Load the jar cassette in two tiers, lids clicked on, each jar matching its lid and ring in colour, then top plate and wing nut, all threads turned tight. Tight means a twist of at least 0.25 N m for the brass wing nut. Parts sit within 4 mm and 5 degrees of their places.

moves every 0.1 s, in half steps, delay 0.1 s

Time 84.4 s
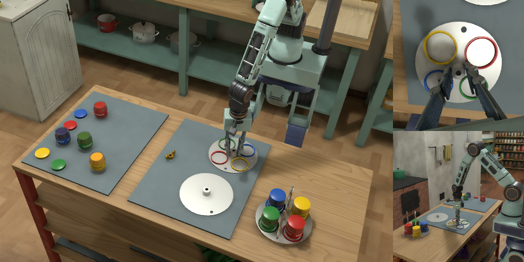C544 R538792535500600501400500503025e569646568

hold
hold
hold
R500478500
R500454500
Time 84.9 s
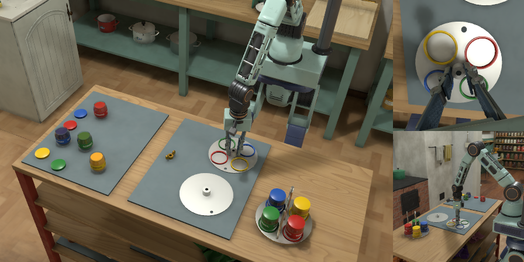C544 R538791535500600501400500503026e569646568

R500424500
R501404498
R503394495
R508396486
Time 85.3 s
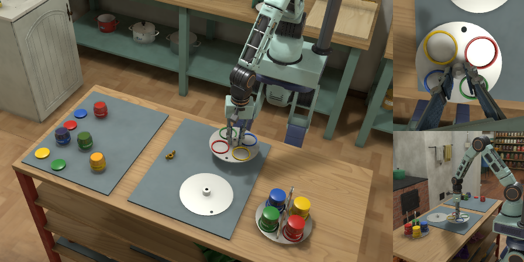C544 R539774534500600500400500503026e574638576

R512400472
R520408459
R528418442
R534434429
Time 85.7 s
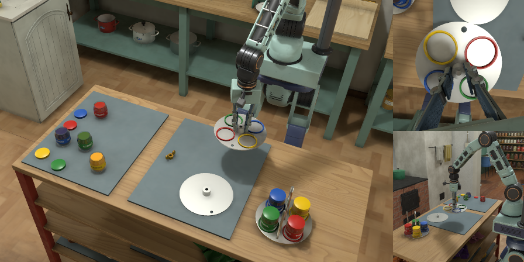C544 R542753527500600501400500504026e580630585

R538452418
R544468412
R547480407
R547490407e519534446
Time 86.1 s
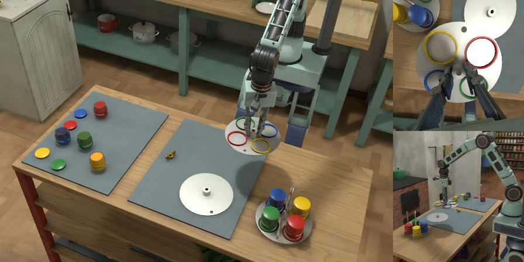C544 R551744509500600501400499504026e584633580

R546496406
R546498406
R546498406
R546498406
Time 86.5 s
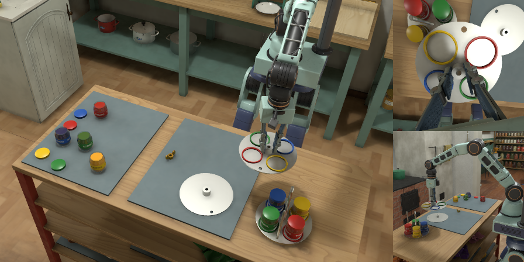C544 R561743489499600502400499504026e587642568

R547498407
R544498408
R541496413
R535498423
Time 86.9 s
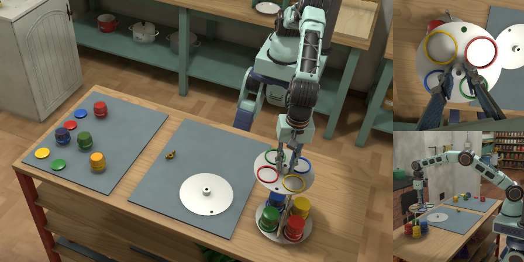C544 R570744469499600502400499504026e589657554

R524500449
R512502472
R505498489
hold
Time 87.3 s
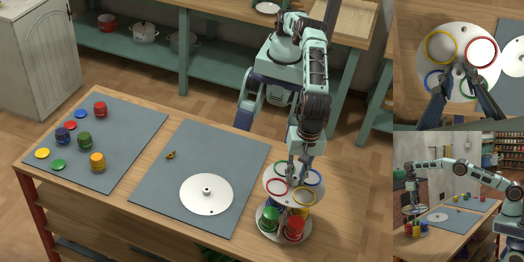C544 R575745459499600501400499503026e589672546

hold
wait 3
R499498502
R499502502
R499504502
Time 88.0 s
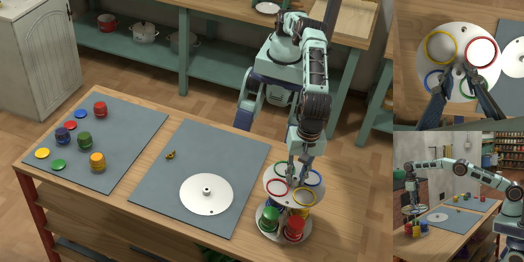C544 R575745459499600501400499503026e589672545

R499508502
R500508500
R502508501
R502508501
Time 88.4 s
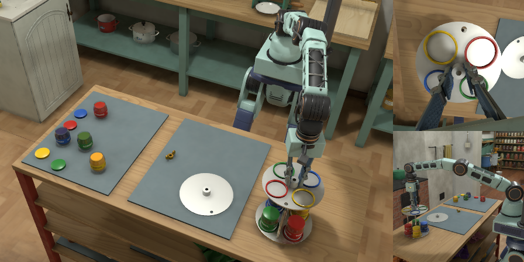C544 R575747459499600501400499503026e589672545

R500508500
R500508500
R499508502
R499508502
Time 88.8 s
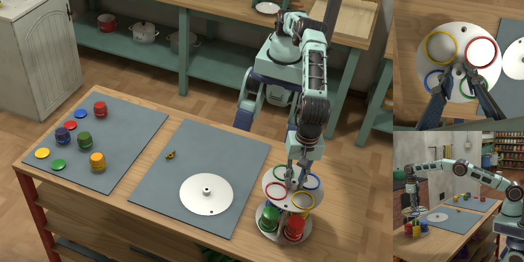C544 R575749459499600500400499503026e589673545

R500508500
R500508500
R500508500
R502508501
